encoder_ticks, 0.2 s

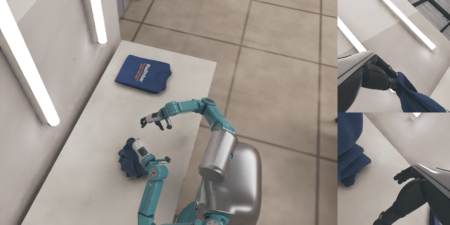R joints 33 57 -9 130 50 -93 37, 465 -325 163, 0 0 -100, 100 0 0, 96, tips 15 -12 123, 21 106 124, 4 106 125. L joints 80 13 -51 120 25 -72 46, 510 -80 385, 54 -46 -71, -55 45 -70, 0, tips 15 -46 125, 22 -51 126, 5 -43 124. Torso joints 262. Base. Camera 270 615 1726, 6 -56 -83, -98 -17 4
2420,2701,1944,3525,2622,988,2472,96,15,-12,123,21,106,124,4,106,125,2958,2201,1464,3415,2336,1226,2566,0,15,-46,125,22,-51,126,5,-43,124,262,0,0,2048

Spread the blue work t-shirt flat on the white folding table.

2417,2700,1934,3515,2618,996,2469,96,15,-12,123,21,106,124,4,106,125,2936,2195,1472,3410,2329,1230,2547,0,20,-83,104,18,-23,111,5,-34,118,276,0,0,2048
